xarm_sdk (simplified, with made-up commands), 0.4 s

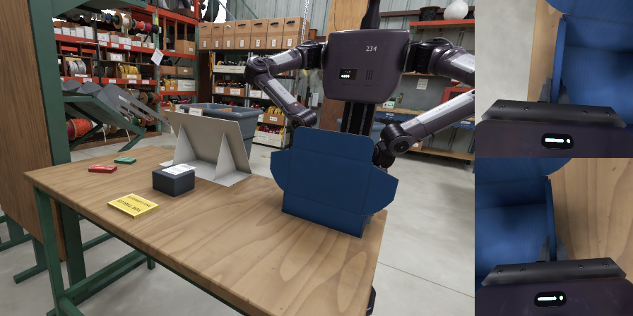R 434 -88 34, 37 0 -93, 1 -100 1, 9. L 434 157 23, 39 2 -92, 3 -100 0, 10. Base. Camera 1289 202 427, -81 -51 -29, -55 83 6
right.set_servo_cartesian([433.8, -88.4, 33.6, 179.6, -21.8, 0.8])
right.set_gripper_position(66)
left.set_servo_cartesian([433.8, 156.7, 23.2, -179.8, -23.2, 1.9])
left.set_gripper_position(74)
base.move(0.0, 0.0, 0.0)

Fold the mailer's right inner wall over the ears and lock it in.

right.set_servo_cartesian([437.1, -89.5, 14.0, 174.0, -24.7, 3.2])
right.set_gripper_position(56)
left.set_servo_cartesian([435.8, 156.6, 16.7, -179.7, -24.9, 1.7])
left.set_gripper_position(54)
base.move(0.1, 0.1, 0.0)
